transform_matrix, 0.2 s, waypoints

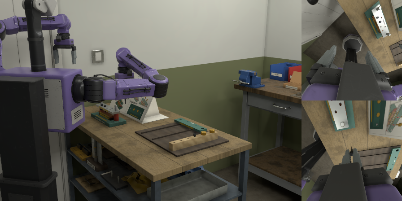R 465 -248 187, -1 -1 -100, 73 -68 0, 11. L 461 89 361, 0 0 -100, 0 -100 0, 94. Base. Camera -1212 -800 621, 94 23 -26, 23 -97 -1
right matrix: 0.678 0.735 -0.007 0.465 0.735 -0.678 -0.006 -0.248 -0.009 -0.001 -1.000 0.187; gripper: 0.011
left matrix: 1.000 0.001 0.001 0.461 0.001 -1.000 0.001 0.089 0.001 -0.001 -1.000 0.361; gripper: 0.094
base: 0.000 0.000 0.000

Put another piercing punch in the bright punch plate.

right matrix: 0.680 0.733 0.001 0.510 0.733 -0.680 -0.002 -0.168 0.000 0.002 -1.000 0.186; gripper: 0.000
left matrix: 1.000 0.001 0.000 0.461 0.001 -1.000 0.000 0.090 0.000 0.000 -1.000 0.361
